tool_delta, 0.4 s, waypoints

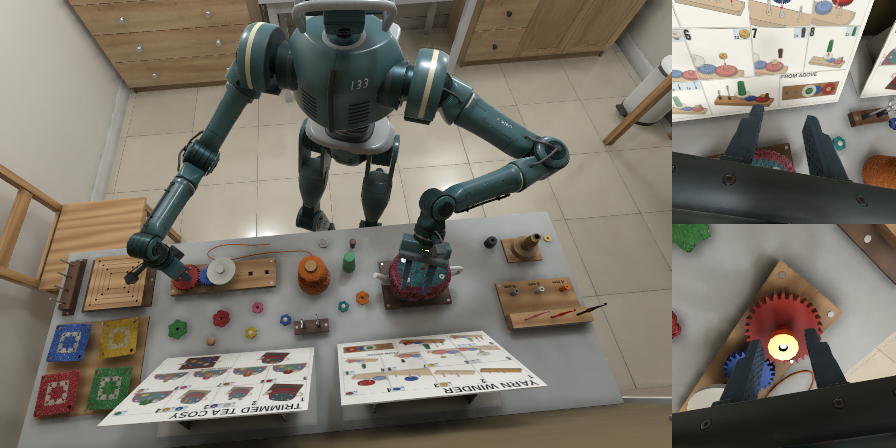R -477 977 323, 1 100 0, -82 0 57, 41. L 171 822 235, -18 71 -68, -97 1 25, 40. Base. Camera 1052, -2 90 44, 100 2 0

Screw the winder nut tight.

R501501500499500524460 L500500500 B500500500
